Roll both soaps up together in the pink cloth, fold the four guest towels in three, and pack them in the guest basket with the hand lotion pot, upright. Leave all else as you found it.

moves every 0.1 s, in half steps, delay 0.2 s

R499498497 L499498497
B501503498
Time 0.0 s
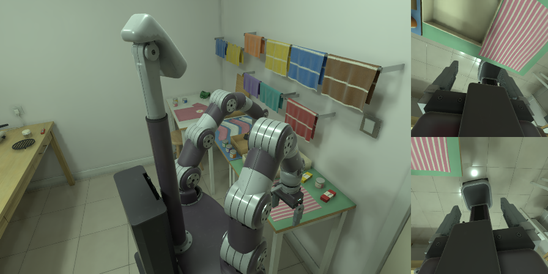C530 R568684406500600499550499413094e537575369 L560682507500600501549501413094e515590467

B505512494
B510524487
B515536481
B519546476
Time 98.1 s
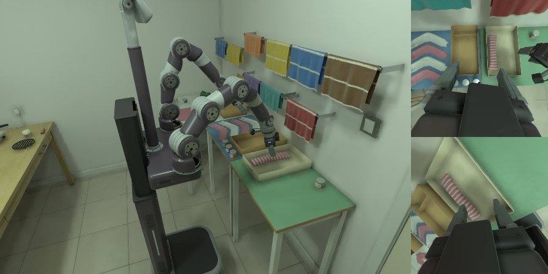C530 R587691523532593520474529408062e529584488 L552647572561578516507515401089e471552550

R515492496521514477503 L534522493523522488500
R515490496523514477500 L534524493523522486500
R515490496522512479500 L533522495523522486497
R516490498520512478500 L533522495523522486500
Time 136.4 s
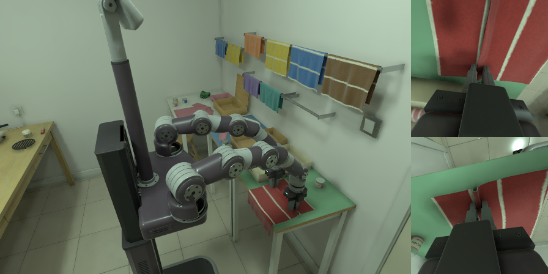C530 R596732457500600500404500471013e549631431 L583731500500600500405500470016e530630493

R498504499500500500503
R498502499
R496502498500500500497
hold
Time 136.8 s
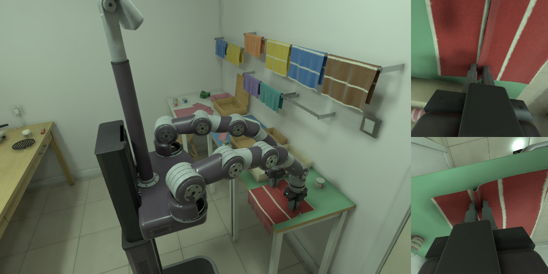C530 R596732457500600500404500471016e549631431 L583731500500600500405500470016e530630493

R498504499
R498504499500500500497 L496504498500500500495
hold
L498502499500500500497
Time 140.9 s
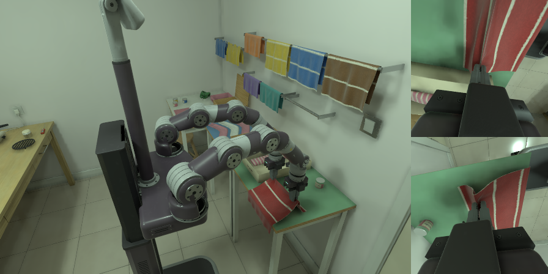C530 R595714456501600500405501469008e547611431 L581714498501600500405501468003e528610492

R486446492494484499500 L466446483496486500500
R486446492495484498500 L466446483496484500500
R488446493495484498500 L465446480496484500500
R491446492496482498500 L465444480496482500500
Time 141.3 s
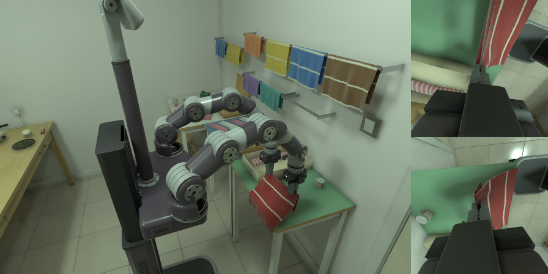C530 R592703455502600497409501459008e544600430 L574703495503600497409501459003e523596491

R491446492496482498500 L466446478496482500500
R494444493495482498500 L468446477496480498500
R497446492495480498500 L471446476496478498500
R499446493495478498500 L473446473495478498500
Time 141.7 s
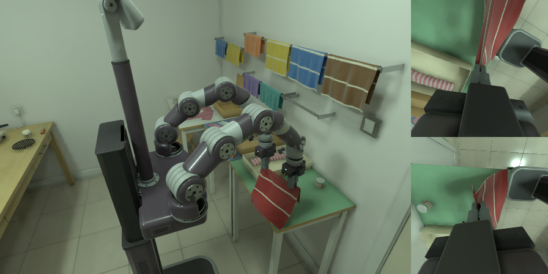C530 R590690453505600495416501446008e539588428 L566690490505600494416501446003e515581489

R499448493495478498500 L472446470495478498500
R501448494495476498500 L471448467496476498500
R502448495495474496500 L473450466496474498500
R502452496495474496500 L475452467496472498500
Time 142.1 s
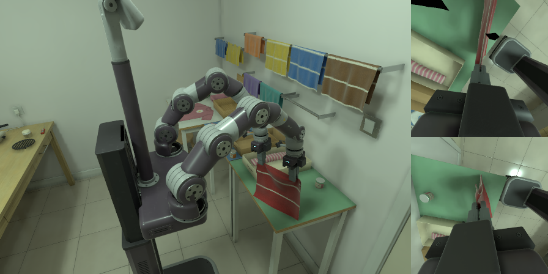C530 R590680452508599492424501435008e536583427 L561680485508599492424501435003e508573486

R503456497495474496504 L477456468495472498500
R506462501497472497500 L479462469497472497500
R507464505497472497500 L481466468497474497500
R507468505497474497500 L483470469497474497500
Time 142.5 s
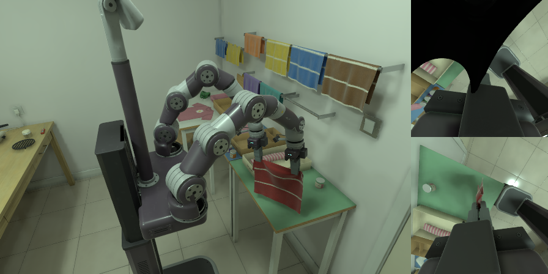C530 R591670451512599491439500421007e532577425 L556670478512599491439501421003e499565483

R506470507498474495500 L485472469496472498500
R505474509498472495500 L486474472498472499500
R505478509498472495500 L488476473499474497500
R505482509499476497500 L490482474499476497500
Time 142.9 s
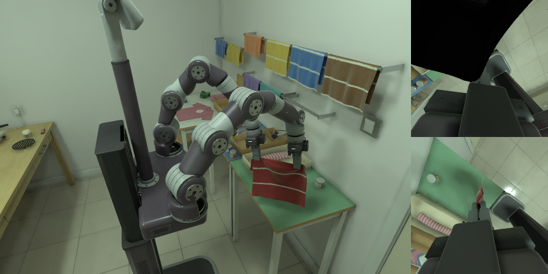C530 R593663453517598493458501409007e530574424 L553663471517598493459500409003e491559479

R503486508499480497500 L493486477499478497500
R503492508499484497500 L494492484498484499500
R502494505499488497500 L496496489500490500500
L496498494500494500500
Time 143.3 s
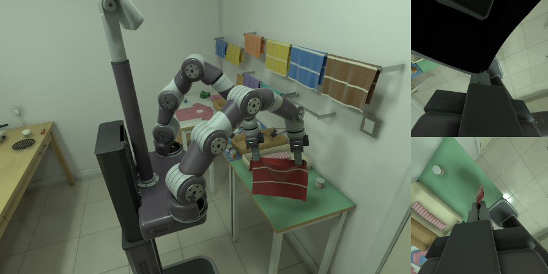C530 R594660455520598495475500403007e529573424 L551660466520598495475501403003e488557477

hold
hold
hold
hold
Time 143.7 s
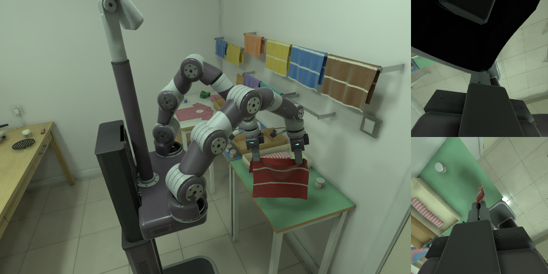C530 R594659455521598495478500402007e529573424 L551660465521598496478500402003e488557476

hold
hold
hold
hold
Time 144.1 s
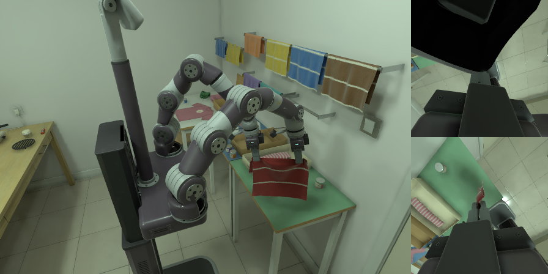C530 R594659455521598495478500402007e529573424 L551660465521598496478500402003e488557476

hold
hold
hold
hold
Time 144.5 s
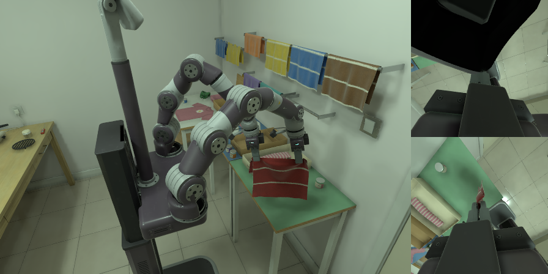C530 R594659455521598495478500402007e529573424 L551660465521598496478500402003e488557476

hold
hold
hold
hold
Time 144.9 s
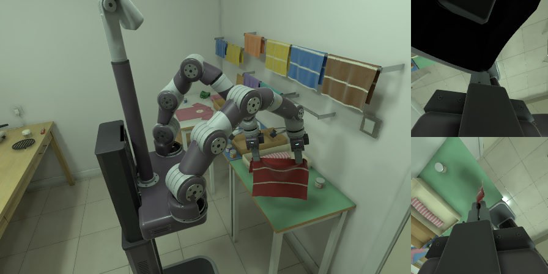C530 R594659455521598495478500402007e529573424 L551660465521598496478500402003e488557476

hold
B501500502
B506501511
B515502525
B524503539
B531504552
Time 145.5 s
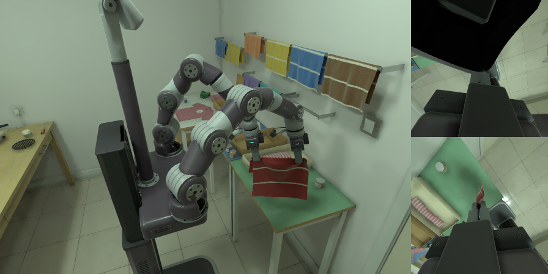C530 R594659458521598496481500402007e532573428 L551659467521598496481501402003e489558479

B536505562
B540506569
B543506573
B543507574
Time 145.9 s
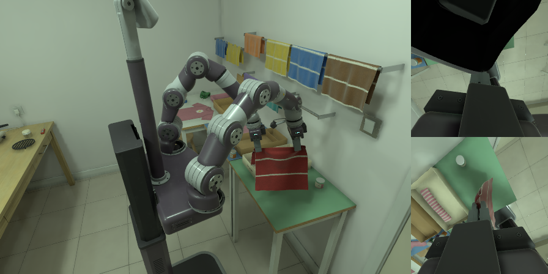C530 R601660483521598499494500400007e541573443 L557660486521598499494500400003e493558488

R497498501500500500504 B541507570
R496498500 B538506564
B533504556
B526503544
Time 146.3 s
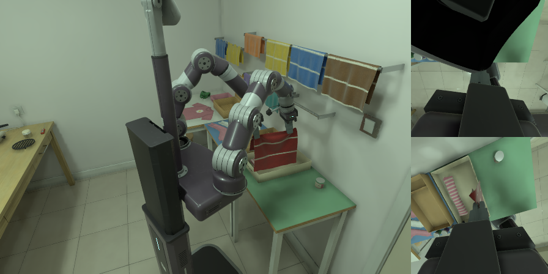C530 R603660528521598503518500402002e555573477 L559660520520598504518500402003e496557508

B518502530
B508501515
hold
hold
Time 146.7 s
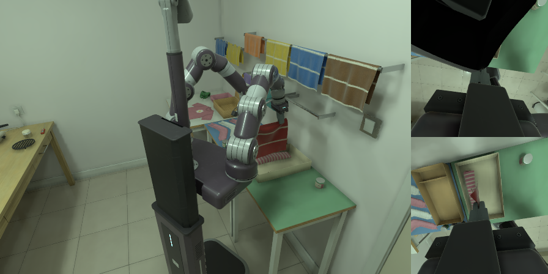C530 R600660548520598506528500404002e557573489 L558660536520598506528500404003e496557514

hold
hold
hold
hold
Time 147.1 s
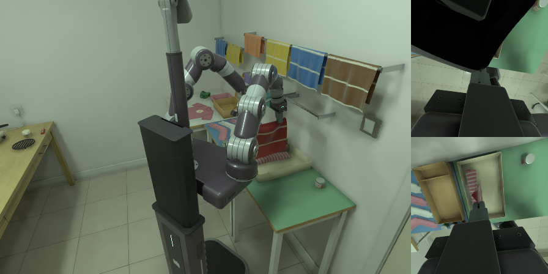C530 R599659548520598506529500404002e557573490 L557659536520598507529500404003e496557515

hold
hold
hold
hold
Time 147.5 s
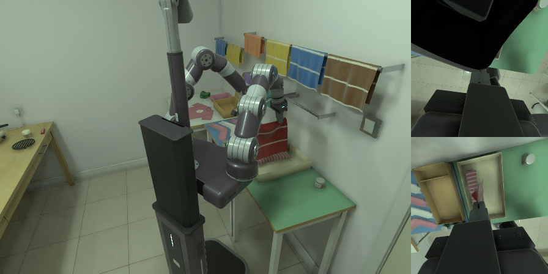C530 R599660549520598506529500404002e557573490 L557660536520598506529500404003e496557515

hold
hold
hold
hold
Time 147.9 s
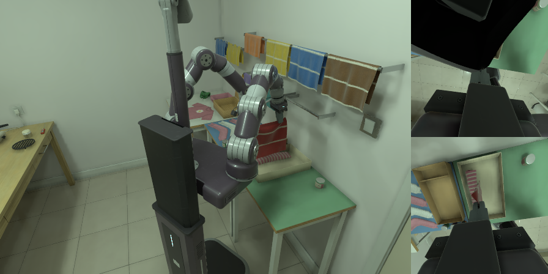C530 R599660549520598506529500404002e557573490 L557660536520598506529500404003e496557515

hold
hold
hold
hold
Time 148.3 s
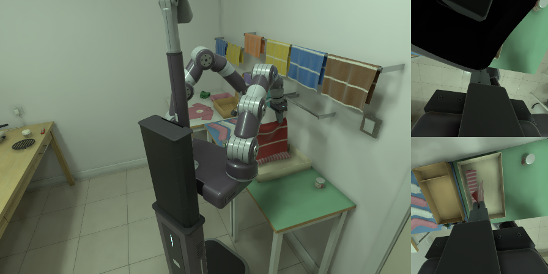C530 R599660549520598506529500404002e557573490 L557660536520598506529500404003e496557515

hold
hold
hold
hold
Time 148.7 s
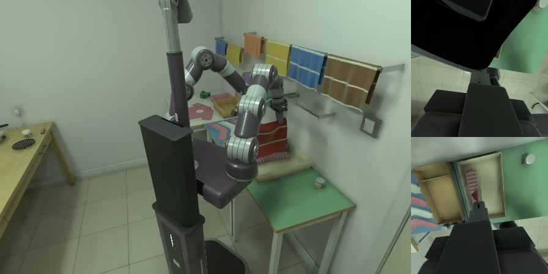C530 R599660549520598506529500404002e557573490 L557660536520598506529500404003e496557515

hold
hold
hold
hold
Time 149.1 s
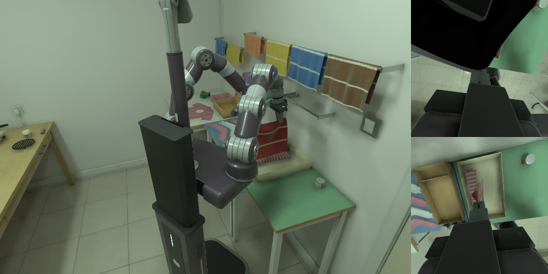C530 R599660549520598506529500404002e557573490 L557660536520598506529500404003e496557515

hold
hold
hold
hold
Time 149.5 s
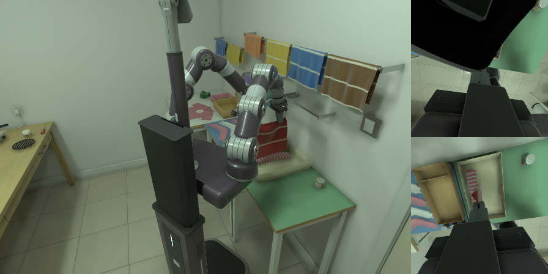C530 R599660549520598506529500404002e557573490 L557660536520598506529500404003e496557515

hold
hold
hold
hold
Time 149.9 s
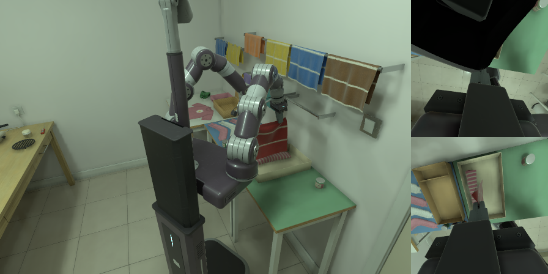C530 R599660549520598506529500404002e557573490 L557660536520598506529500404003e496557515

hold
hold
hold
hold
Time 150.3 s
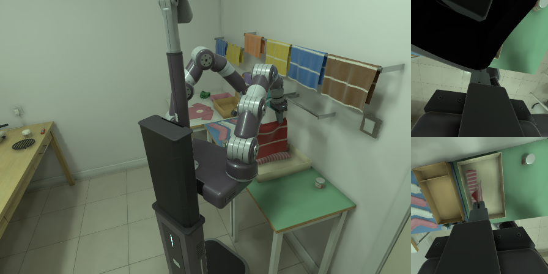C530 R599660549520598506529500404002e557573490 L557660536520598506529500404003e496557515

hold
hold
R502504501500502500500 L503504503500502500500
R507510503499502502500 L508510508499502502500
R516518509498504504500 L513516515498504504500
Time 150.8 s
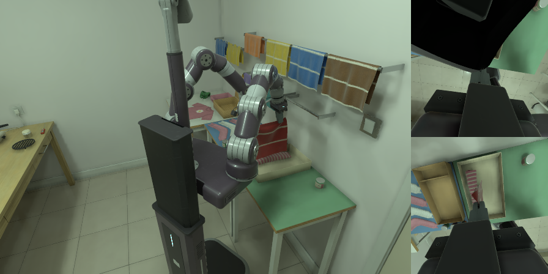C530 R599660549520598506529500404002e558573490 L557660536520598506529500404003e497558515

R519524511500506504500 L516520518498504504500
R518528510 L517528516498504504500
R514530508499502502500 L514530513499504502500
R509530504498502504500 L508530508501502503500
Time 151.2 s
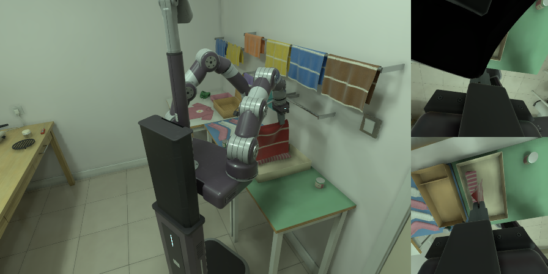C530 R603664551517598505526500403002e561577493 L560664540517598504526500403003e501561518

R504528502500502504500 L503530503500500504500
R501528498500500504500 L500530500
R501530498 L499528497498500504500
R500530500498500504500 L499528497498500504500
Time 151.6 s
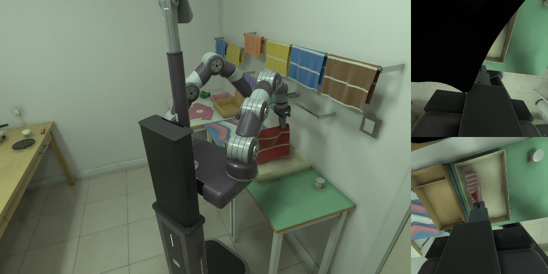C530 R605671552515599504524500403002e564583496 L562671541514599504525500403003e507565520

R501528498500500504500 L499528497498500504500
R503526493500500504500 L501528494500500504500
R504524486 L503526488
R505522483499500502500 L505522483499500502500
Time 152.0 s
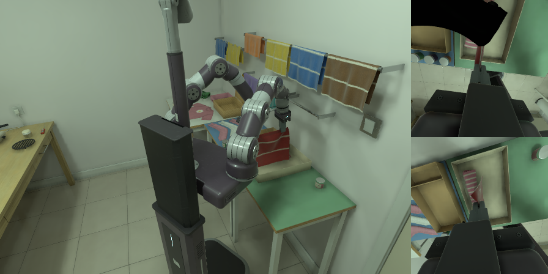C530 R605677552511599503525500403002e566587498 L563677541512599503525500403003e511569522

R506520481499500502500 L505520478499500502500
R507522479499500502500 L505522478499500502500
R508522477499500502500 L508524477498500504500
R508522477498500504500 L508522477
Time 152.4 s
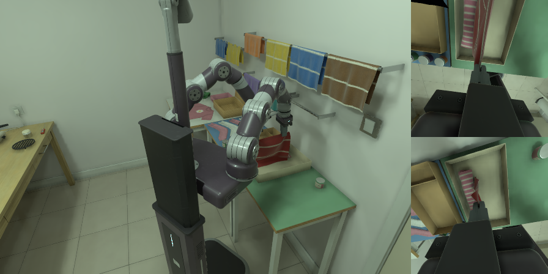C530 R607683549510600502524500403002e568589497 L564683538509600503525500403003e515573521

R508522477 L506522476498500504500
R509522475501500503500 L507522475
R509522475500500504500 L507522475499500502500
R509522475 L507522475498500504500
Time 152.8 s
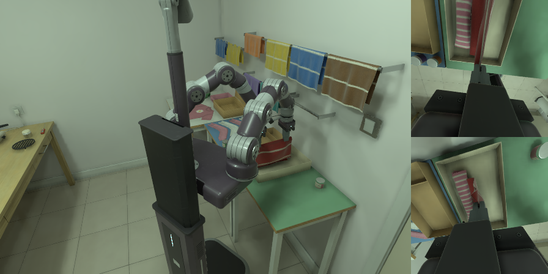C530 R609689543507600502524500403002e571591496 L567689532507600501524500403003e520578519

R509520475499500502500 L507522475
R509520475499500502500 L507522475498500504500
R509520475498500504500 L507522475
R508522473 L505522474501500503500
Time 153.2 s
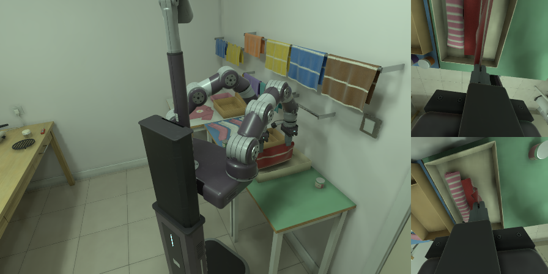C530 R611693539504600501524500403002e573592495 L568693528504600501524500403003e523581517

R508522473499500502500 L505520474499500502500
R508518473499500502500 L505520474498500504500
R509518475 L507520475
R508516477499500502500 L506518476499500502500
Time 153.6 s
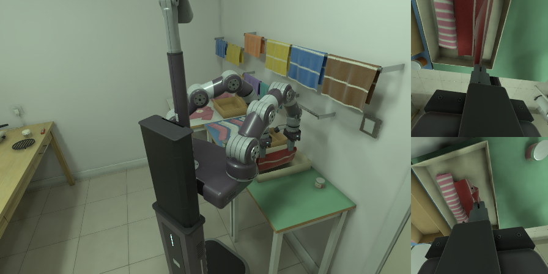C530 R613698533502600501524500403002e576594493 L570698522502600501524500403003e526585514

R507514479 L503514477499500502500
R505510485 L501510483
R502506490500500500500 L500506489499498502500
L498502495
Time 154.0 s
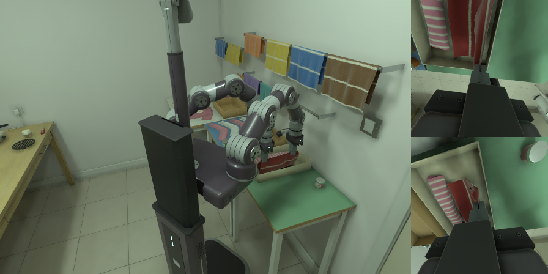C530 R615702528500600500524500403002e579596492 L572702518501600500524500403003e529589512

R498498499 L496500498
hold
hold
hold
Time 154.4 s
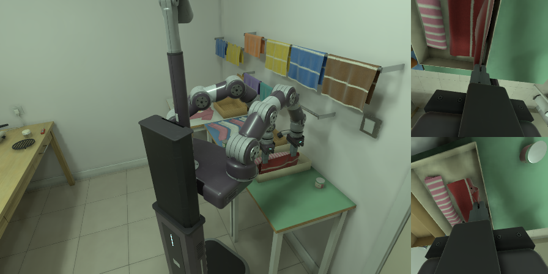C530 R615703527500600500524500403002e580596491 L573703517500600500525500403003e530590511

hold
hold
hold
hold
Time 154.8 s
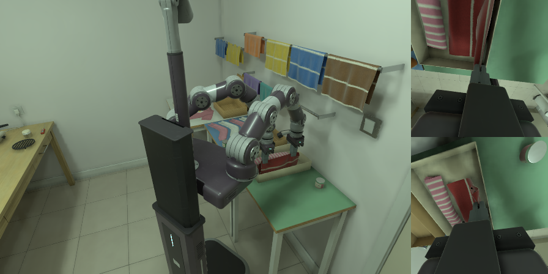C530 R615703527500600500524500403002e580596491 L573703517500600500525500403003e530590511

hold
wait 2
R500500496500498500500 L497500497
R502502495 L498504495
R502508495 L498512495500502500500
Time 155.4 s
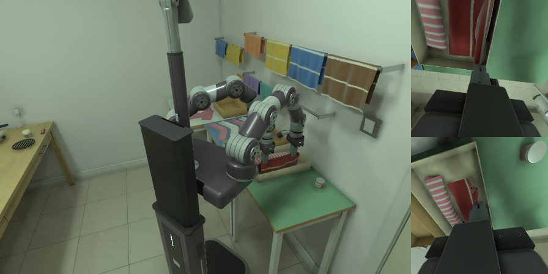C530 R615703527500600500524500403002e580596491 L573703517500600500525500403003e530590511

R502514496 L499516497
R499516502 L497518503
R498516510 L494516508
R496514514 L493516512
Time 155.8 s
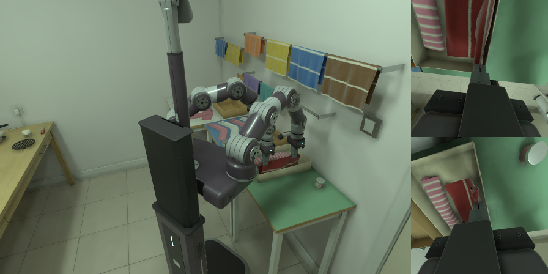C530 R615706526500600500525500403002e581598491 L573706516500600500524500403003e531592510

R494514515 L492514514
R494512515 L492514514
R494512515 L492514514
R494512515 L491514516
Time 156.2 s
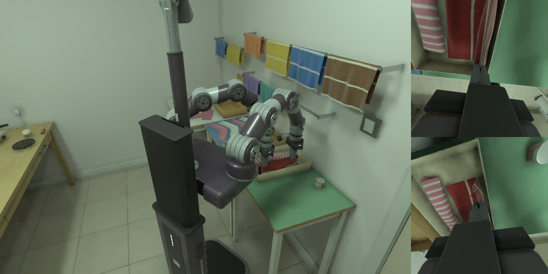C530 R615709529500600500525500403002e581602493 L573709518500600500524500403003e532595512

R493512516 L491512516
R493512516 L490512518
R493510516 L490512518
R494510515500500500500 L491512516
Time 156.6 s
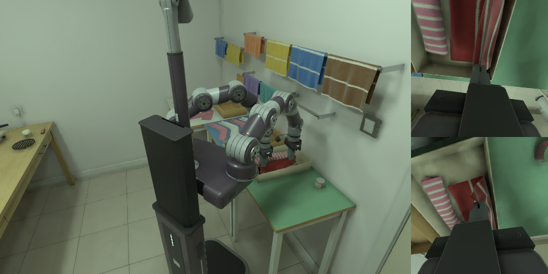C530 R614712532500600500525500403002e580605495 L572712522500600500524500403003e532597514

R494508515 L491510516
R493510516 L490510518
R495510517 L492510518
R494510515 L491510516
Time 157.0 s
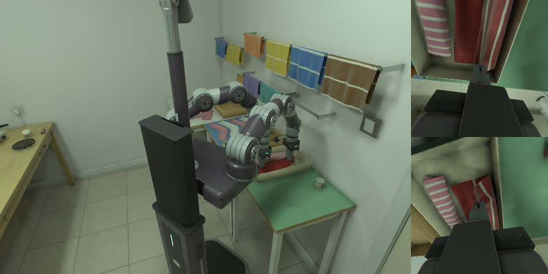C530 R613715536500600500525500403002e579610497 L570715526500600500524500403003e533600517

R494506513 L493508512
R494504508 L493506510
R497502507 L495502507
hold
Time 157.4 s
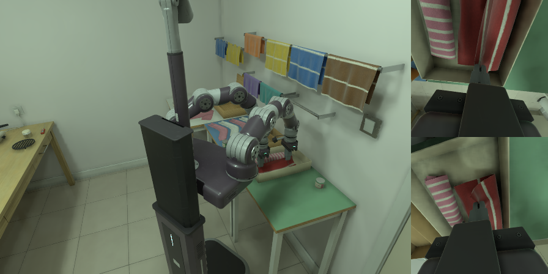C530 R612717539500600500525500403002e579613499 L570717528500600500524500403003e533601519

L496498500
hold
hold
hold
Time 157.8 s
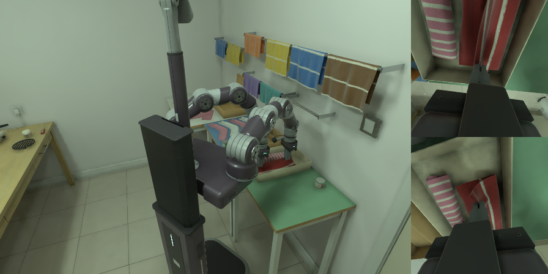C530 R612718540500600500525500403002e579614499 L569718529500600500524500403003e533601520

hold
hold
R497498503 L497500503
R495500507 L497502507
R494502513501500498500 L494504513498498499500
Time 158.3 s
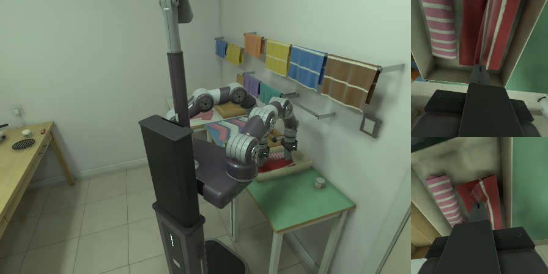C530 R612718540500600500525500403002e579614499 L569718529500600500524500403003e533601520

R493502516 L493504516
R492502518 L492504518
R493506516 L493506516
R495506515501500498500 L493506516
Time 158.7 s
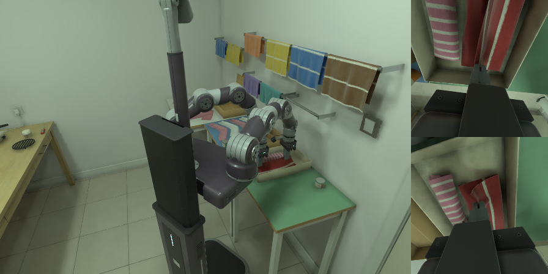C530 R611719543500600500525500403002e577616501 L569719532500600499525499403003e532603522

R494506515 L493508516
R493506516 L494508515501500498500
R494508515 L494508515
R494510515501500498500 L494510515
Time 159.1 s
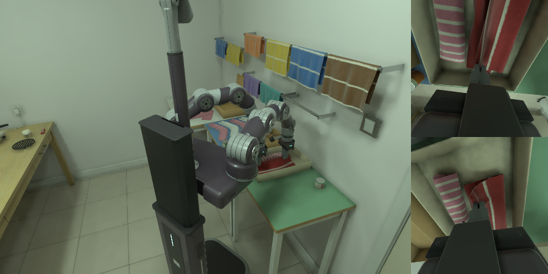C530 R610720546501600500525500403002e577619502 L568720535500600499525499403003e532604524

R494512513 L494512515
R495510511 L493510510
R496508509 L494508508
R498506505 L496506505
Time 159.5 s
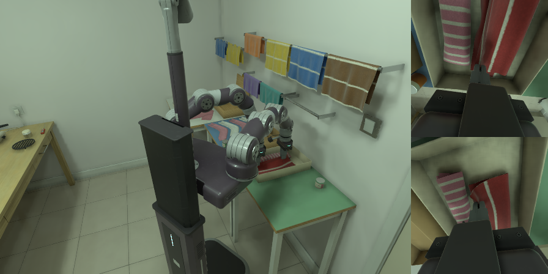C530 R609723549501600500525500403002e575623503 L567723539501600500525499403003e532606527

R497504503 L497506503
R497500501
hold
R498498499
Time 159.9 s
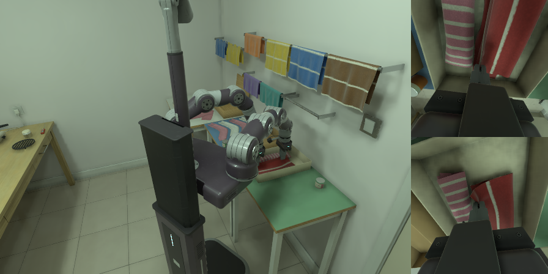C530 R608725551501600500525500403002e575626504 L566725540501600500525499403003e532607528

hold
R498498499500500500510 L498498499501500498510
R498500499500500500505 L498500499501500498505
hold
R499500497501500498506 L500500500
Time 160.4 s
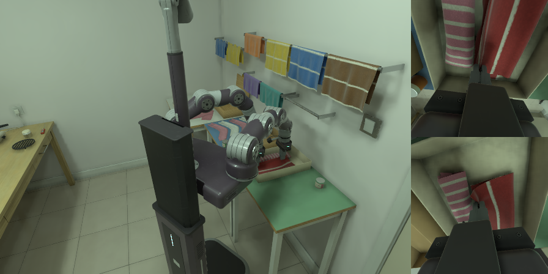C530 R608725551501600500525500403012e575627504 L566725540502600500525499403013e532607528

L500500500500500500505
R498498499500500500500
R496498498500500500503 L498498499500500500503
L497498501
